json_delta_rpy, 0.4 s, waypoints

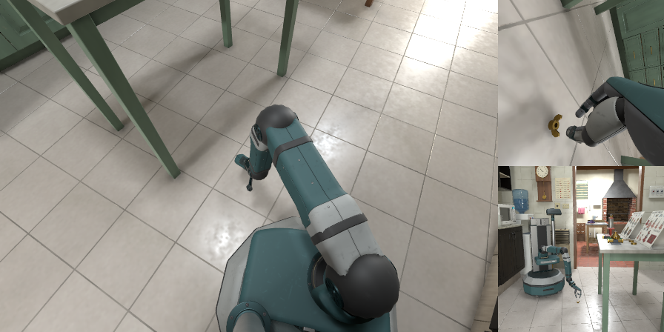R 517 304 70, 40 -19 -90, 42 91 -1, 10, tips 15 29 124, 15 64 125, 6 43 74. Base. Head 12 62. Camera 3 187 1041, 46 10 -88, 21 -98 0

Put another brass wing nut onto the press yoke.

{"arm": {"position": {"x": 7.8, "y": -4.9, "z": -1.9}, "rotation": {"roll": 9.5, "pitch": 13.0, "yaw": -18.8}, "grip": 0.11, "thumb": {"thumb_x": 0.1, "thumb_y": -1.0, "thumb_z": 0.1}, "index": {"index_x": -0.4, "index_y": -0.4, "index_z": -0.1}, "middle": {"middle_x": 0.4, "middle_y": 0.3, "middle_z": -0.4}}, "head": {"pan": 0.1, "tilt": 0.0}}
